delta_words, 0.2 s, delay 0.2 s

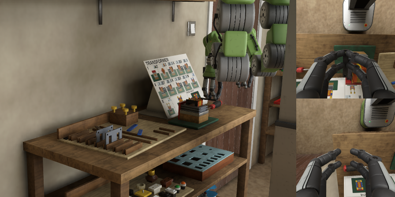R 502 400 2105, 0 100 0, -60 0 -80, 22, tips 19 -19 147, 18 19 146, -18 19 147, -18 -19 146. L 302 411 1858, 3 100 -3, -61 0 -79, 1, tips 19 7 145, 18 -9 145, -18 -9 145, -18 10 146. Base. Camera 536, 0 22 97, 100 -2 0

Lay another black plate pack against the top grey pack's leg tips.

R right 0 open 1i500500500m500500499r500499500 L left 6 down 12 tipaway 0 close 1t500482489i500528483m500527483r500471482 B500500500
